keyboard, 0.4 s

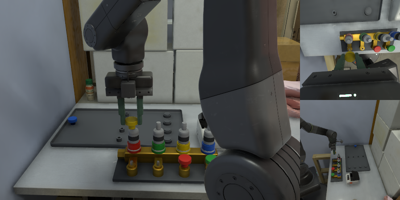R -51 313 611, 1 100 0, 100 -1 -1, 31. Base. Camera 1228, 0 39 92, 100 1 0

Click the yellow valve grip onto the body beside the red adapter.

> a2 f67 s16 x10
